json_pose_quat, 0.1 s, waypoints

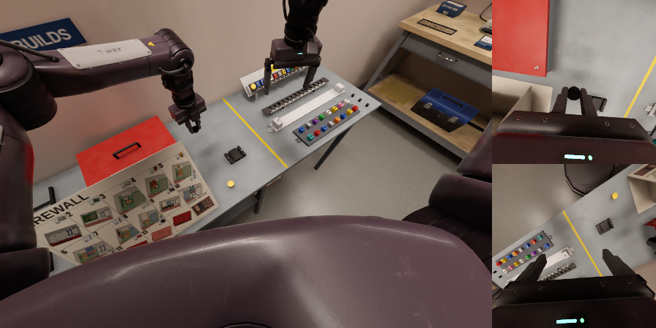R 536 -203 340, 0 0 -100, 0 100 0, 110. L 586 110 165, 1 4 -100, 54 -84 -2, 23. Base. Camera 123 -12 665, 48 -8 -87, -17 -99 0
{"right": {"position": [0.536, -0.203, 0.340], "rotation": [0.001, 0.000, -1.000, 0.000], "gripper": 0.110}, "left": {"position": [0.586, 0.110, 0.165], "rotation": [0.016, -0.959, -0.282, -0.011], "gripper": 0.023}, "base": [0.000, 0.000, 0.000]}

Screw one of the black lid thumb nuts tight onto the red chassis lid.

{"right": {"rotation": [0.000, 0.000, -1.000, 0.000]}, "left": {"position": [0.596, 0.124, 0.165], "rotation": [-0.003, -0.899, -0.437, -0.022], "gripper": 0.013}}
